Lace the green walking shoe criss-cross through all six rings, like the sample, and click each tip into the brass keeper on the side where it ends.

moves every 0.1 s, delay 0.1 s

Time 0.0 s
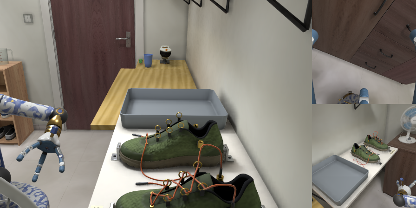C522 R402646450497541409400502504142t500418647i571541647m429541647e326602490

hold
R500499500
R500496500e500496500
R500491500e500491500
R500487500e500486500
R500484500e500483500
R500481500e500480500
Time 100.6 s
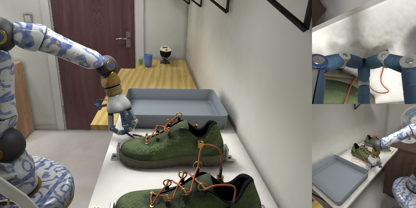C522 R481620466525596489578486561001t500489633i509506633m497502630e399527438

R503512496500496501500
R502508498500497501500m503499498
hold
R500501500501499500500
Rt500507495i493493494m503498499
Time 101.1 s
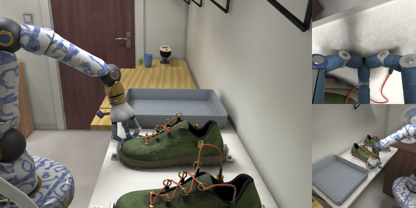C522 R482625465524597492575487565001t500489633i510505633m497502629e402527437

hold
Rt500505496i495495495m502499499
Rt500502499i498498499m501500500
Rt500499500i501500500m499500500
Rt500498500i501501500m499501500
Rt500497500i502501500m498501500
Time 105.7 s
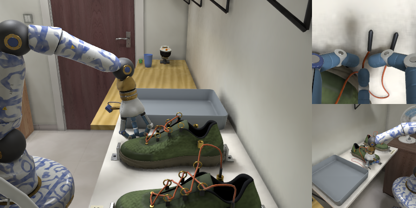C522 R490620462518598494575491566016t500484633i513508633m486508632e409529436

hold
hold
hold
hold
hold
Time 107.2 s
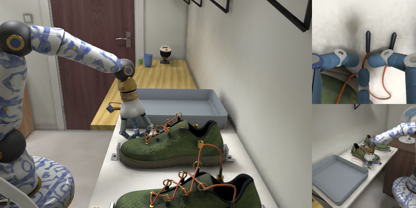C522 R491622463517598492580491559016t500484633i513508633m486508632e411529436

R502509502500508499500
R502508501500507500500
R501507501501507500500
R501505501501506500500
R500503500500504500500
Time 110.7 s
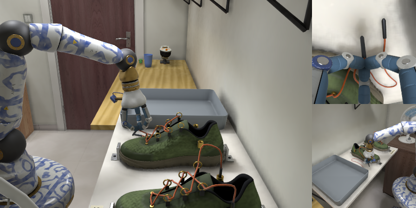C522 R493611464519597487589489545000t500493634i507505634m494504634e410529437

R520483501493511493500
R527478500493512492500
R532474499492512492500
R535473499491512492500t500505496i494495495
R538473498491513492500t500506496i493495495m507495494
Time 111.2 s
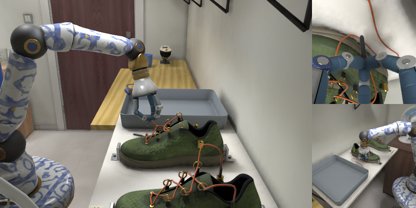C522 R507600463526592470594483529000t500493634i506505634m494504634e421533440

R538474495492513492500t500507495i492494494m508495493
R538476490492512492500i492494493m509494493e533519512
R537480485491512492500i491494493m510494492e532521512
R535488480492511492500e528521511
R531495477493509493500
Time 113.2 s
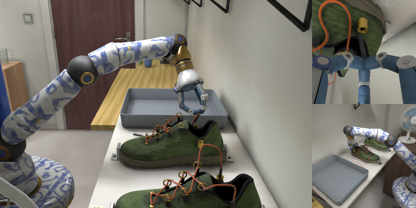C522 R543591449529579446595469507000t500493634i507505634m494504635e450556450

R502504500
R501503500
R500502500
R499502501
R499503501
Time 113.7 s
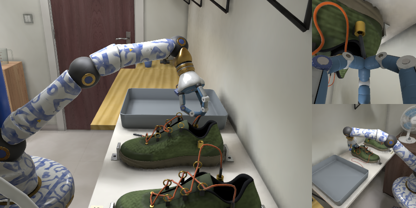C522 R543592449529579446595469507000t500493634i507505634m494504635e451556450

R498503501
R498502500
R497502501
R497501501
R497502502
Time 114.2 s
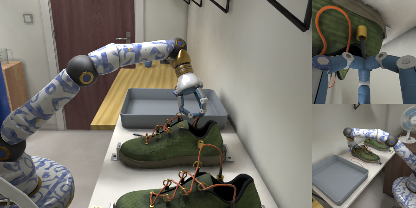C522 R542593449530579446595469507000t500493634i506505634m494504635e449554449

R498502501t500505496i494495495
R498502501m507495494
Rt500506495i493494494m508495493
Rt500507495i492494494m508494493
R500501500i491494493m509494492
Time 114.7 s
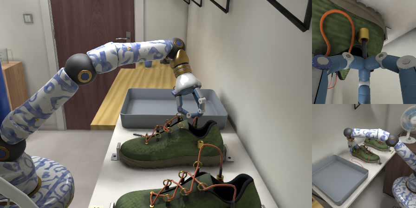C522 R541593450530579446595469507000t500493634i506505634m494504634e449553449

hold
hold
R500502500
R500503501
R501505501
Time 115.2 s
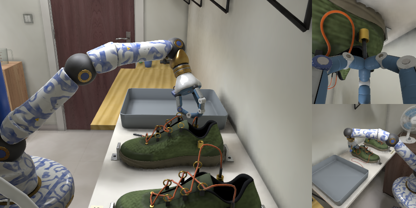C522 R541594450530579446595469507000t500494634i506505633m494504634e449553449

R501507501
R501508500t500507495
R501509500
R502511500
R502512501
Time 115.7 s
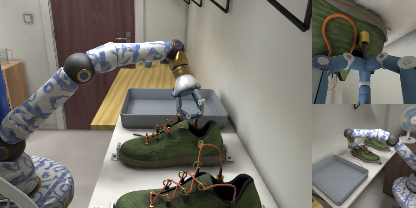C522 R541595450530579446595469507000t500495632i506506632m495504633e448553449

R503512501
R503511500
hold
R504511499
R505511498
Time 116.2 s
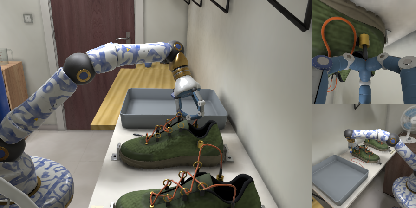C522 R541596450530579446595468507000t500495631i506507632m495505633e448553449

R505511497
hold
hold
hold
R501507501
R500504502
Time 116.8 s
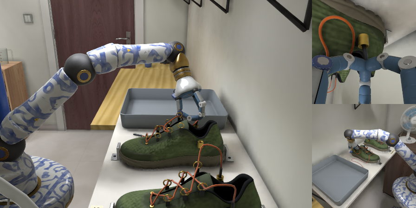C522 R541596449530579446595468507000t500495632i506507632m495505633e449553449

R500501502
R500499501
R500497501
R500496500
R500496499t500506496i492493494m507495494
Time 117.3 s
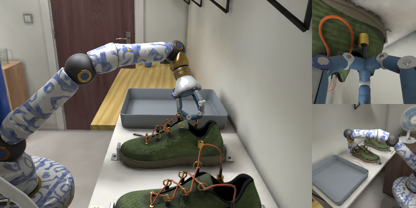C522 R541595450529579446595469507000t500494633i506506633m495504633e449553449

R500495499t500505497i493494495m507495495
Rt500506496i492494494m507495494
Ri492494493m508495493
Rt500507495i491494493
hold
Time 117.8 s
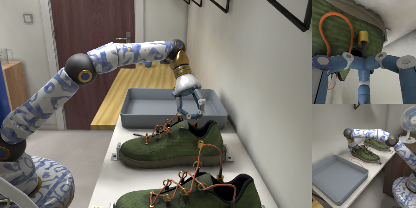C522 R541594450529579446595469507000t500494634i506505634m495503634e449553449

hold
hold
R499500500i492494493
R499501500t500502496i496497495m504497494
Rt500495498i503501498m496502497
Rt500491500i507503500m491505499
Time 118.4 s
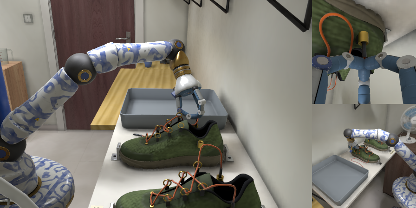C522 R541595450530579446595469507002t500491632i508505632m493504632e448553449

R499497501t500491500i508504500
R499495503t500495501i505503501
R498490505
R496486506
R496485506
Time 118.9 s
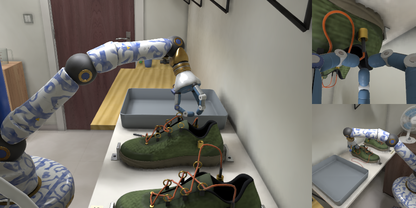C522 R540590452530579446595469507016t500484633i514508633m486508633e448553451

R496485506
R497488505
R498493503
R499497501
R500499500
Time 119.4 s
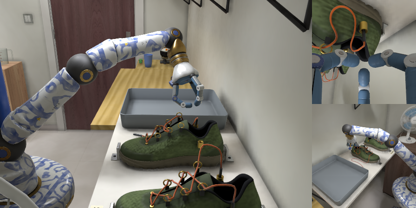C522 R539585454530579446595469507016t500484633i514508633m486508633e448554453

hold
hold
R497502501501494503500
R492504503502488505500
R486506506503485507500
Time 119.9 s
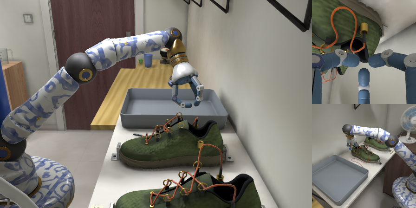C522 R537587455531581451595474517016t500484633i514508633m486508633e446551450

R482509508503483508500
R480512510503483508500
R478513511503483508500e481483482
R478514511503483508500
R479514511503482509500
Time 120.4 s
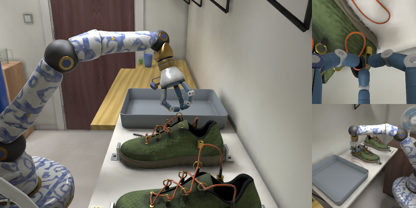C522 R527593460532587464589485543016t500484633i514508633m486508633e435541442

R478514511504482509500
R478514511504483509500
R478514510503483509500
R479514511503483509500
R478514511503483509500
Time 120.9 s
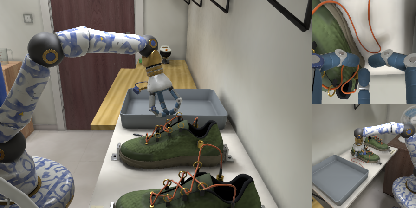C522 R515601466527594479572495569016t500484633i514508633m486508633e428536437

R478513510503483509500
R479514510504483509500
R479514511504482509500
R479514511503483508500
R478515511503483508500
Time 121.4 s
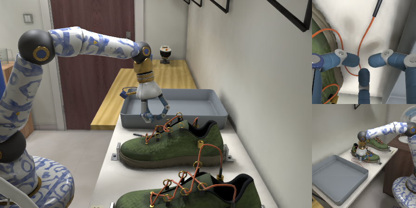C522 R501610473516598493543500590016t500484633i514508633m486508633e424534434

R478514511503483509500
R480513510503483509500
R483512509503482509500
R485511507503483509500
R489508505503485508500
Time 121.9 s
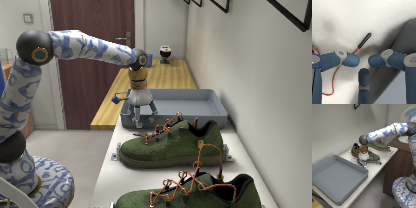C522 R492616478502600500515500599016t500484633i514508633m486508633e425535432

R493504504503487507500
R497502502502492504500
hold
hold
hold
R498503499499499500500
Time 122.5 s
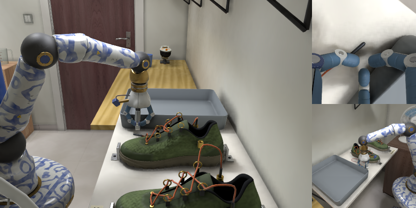C522 R490617479496600503503497600016t500484633i514508633m486508633e428536430

R495507498
R493511497500499500500
R493513497500498500500
R494513497
R495512498500499500500
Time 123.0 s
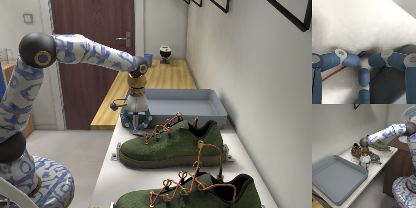C522 R486623478496600502500498600016t500484633i514508633m486508633e427535430

R497509499500498500500
R499506499
hold
R500501500
Rt500503500i498498500m502499500
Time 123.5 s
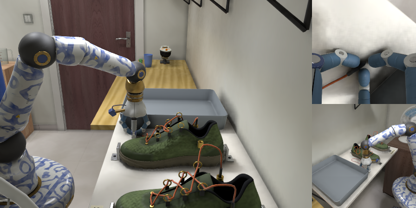C522 R486626477496600502498498600016t500484632i514508633m486508632e427535429

Rt500505500i496497500m504497500
R500501500i496497500
Rt500503501i496498500m504498501
Rt500501499i497499498m502499499
Rt500502498i496498497m503498497
hold
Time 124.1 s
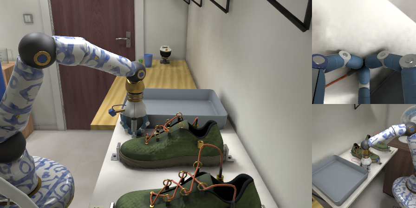C522 R486626477496600502498498600005t500489632i509505632m491506632e427536429

Rt500503499i496498498m504498498
Rt500502500i498498499m503498499
hold
Rt500502499i497498498m503497498
R500500500
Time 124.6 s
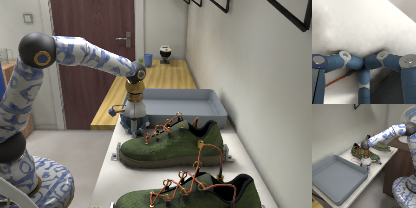C522 R486626477496600502498498600005t500490632i508505632m491505632e427536429

R500497500
R500494498t500503498
R499491492500497500500t500502499i498499499m503498498
R499491487500494500500e494497492
R499497484500493500500i498498499
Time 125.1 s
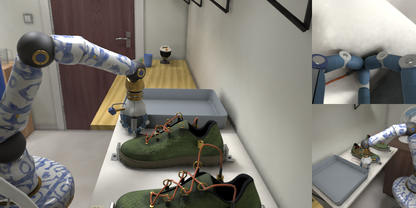C522 R485623474496600502494498600005t500490632i508505632m491505632e425535428

R499504484500493500500
R499507490500495500500
R499507495
hold
R501501500
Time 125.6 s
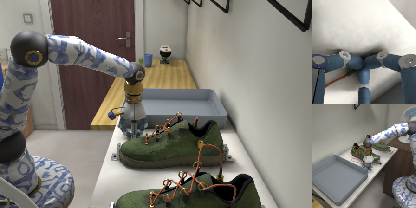C522 R485625470496600502487498599005t500490632i508505632m491505632e424534426

hold
R500500500
Ri498499499m502498498
Rt500501500i499500500m501499500
Rt500499500i501500500m499500500
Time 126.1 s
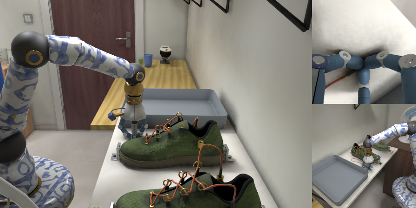C522 R485625470496600502487498599005t500490632i508505633m490505632e424534426

Rt500498500i501500500m499501500
Rt500498500i502501500m498501500
Rt500497500i503502500m497502500
Rt500496500i504503500m497502500
hold
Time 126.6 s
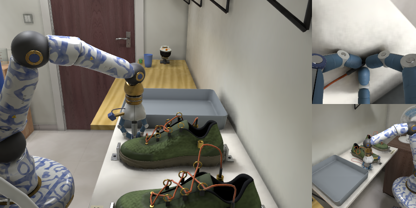C522 R485625470496600502487498599013t500485632i512507633m487507632e424534426

hold
hold
Ri501500500
R500497500
R500493500500501500500
R501491500500506499500
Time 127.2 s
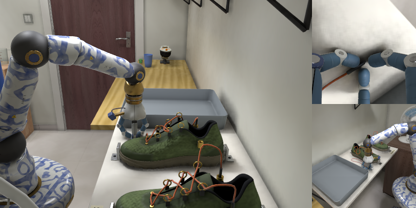C522 R485624470496600502488498599016t500484632i514508633m486508632e424534426

R501491500500511497500
R501491499500515496500
R502491499500517496500
R505493499500518495500
R506494498500517495500
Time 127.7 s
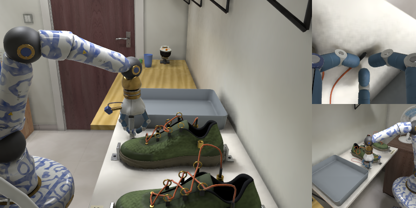C522 R487619469504600502518497598016t500484632i514508633m486508632e418531429

R507496498500517495500
R508498498500517495500
R509500498500518495500
R508501498500518495500
R507502498500517495500
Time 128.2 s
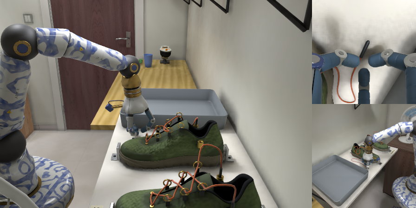C522 R492619468513599499549494587016t500484632i514508633m486508632e416530431

R506502499500517495500
R504501499500516496500
R502501499501514496500
R501501499500508498500
R500500500
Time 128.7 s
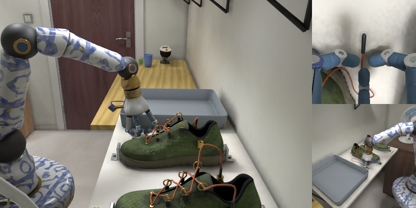C522 R494620468518598495567491574016t500484632i514508633m486508632e415530433

R500500500500500500500
hold
hold
R500504500500501500500
R500509500500503500500
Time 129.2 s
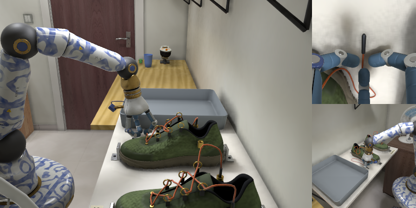C522 R494621467519598495568491573016t500484632i514508633m486508632e415530433

R500511499501505500500
R500511499501505500500
R500509499500505500500
R500506500500504500500
R500503500
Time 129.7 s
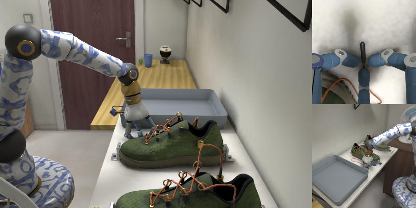C522 R494625467518598494573490567016t500484632i514508632m486508632e417531433

hold
hold
Rt500504500i496498500m504498500
hold
Rt500504500m504498500
Rt500501500i499499500m502499499
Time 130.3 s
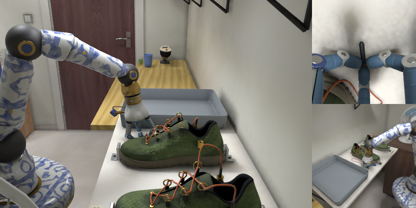C522 R494626467518598494574490567008t500488632i510506632m490506632e417531433

Rt500502499i496498498m504497497
Rt500502499m504497497
R500499500
R500497500t500502499m502499499
R500492500m501500500
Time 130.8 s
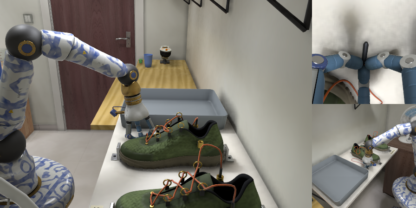C522 R494625467518598494574490567003t500489631i508506631m493504630e417531433

R500488500t500501500i499498499m500500501
R500488500
R500490500
R500494500
hold
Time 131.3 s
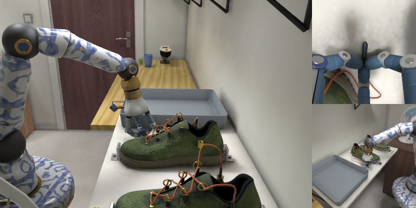C522 R494620467518598494574490567003t500489632i509506632m493504631e415530433

hold
hold
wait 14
R500498499499495499500
R500496499499488498500
R499493498499484498500
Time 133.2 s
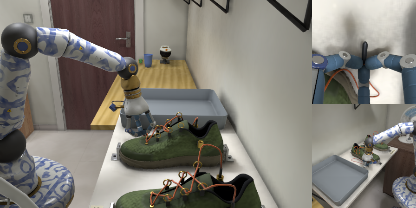C522 R494619467520598495568490573003t500489632i509506632m493504631e414530433

R499490497499483498500
R500488496499482497500
R500487495499482497500
R498488494498482498500
R498488494498481498500
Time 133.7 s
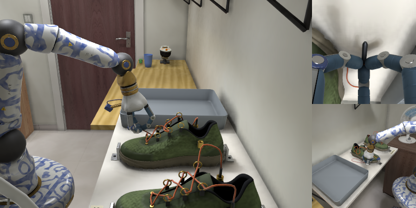C522 R493613465526597501536489593003t500489632i509506632m493504631e406528434

R498489494499482498500t500502500i498498499m501500500
R497490492499482498500t500502499i497498498
R497490491498482497500
R497491491498482497500i498498499
R496492490499482498500
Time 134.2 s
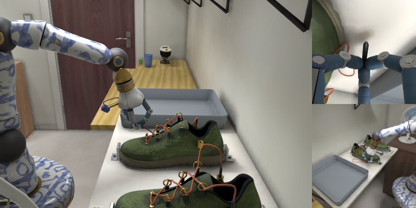C522 R492607461529595507506491599003t500490632i508506632m494504631e398526436

R497492490499481498500
R497492489498482498500
R497492490498482498500
R497492489499481498500
R497493488499481498500
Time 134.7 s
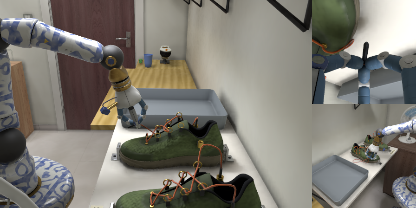C522 R490603455529594516468493595003t500490632i508506632m494504631e393526438

R498493488498482498500
R499493488498482497500
R500494488499482498500t500501500
R502494488499482498500
R504495488499481498500
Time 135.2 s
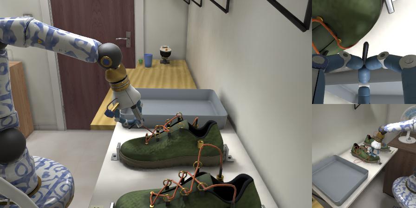C522 R490600449527594523441497581003t500490632i508506632m494504631e393526437

R506496489498481497500i499498499m500500501
R509497491498482497500
R511499492499482498500m499500500
R512500494499482498500
R513501495499482497500m499500500
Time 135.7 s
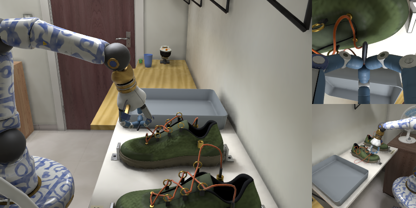C522 R495599444522593529417502556003t500490633i508506633m493504632e401527432

R513501497499482497500
R513501497499482497500e518505484
R512501497499484497500i499499500
R509500497499487498500
R506500499499492499500
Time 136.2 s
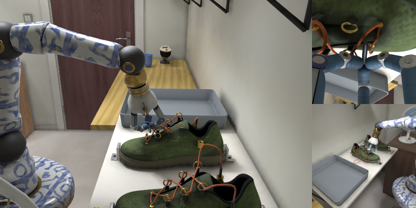C522 R502599443516593533404507526003t500490633i508506633m493504632e410529424

R505501500
hold
hold
Ri500499499
hold
hold
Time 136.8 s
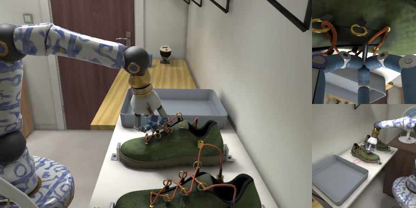C522 R502600443516593533404508525004t500490633i509506633m493504632e411530424

R502500500
R504500500
R506501500500501500500
R506501500
R505502500500501500500
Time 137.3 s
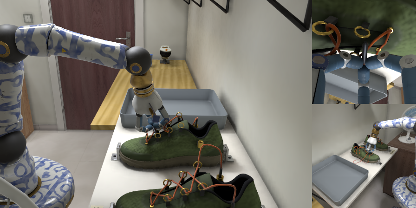C522 R504600443516593533404508526003t500490632i509506633m493504632e413530423

R504502499
R503502499500501500500
Ri498497499m501500500
hold
hold
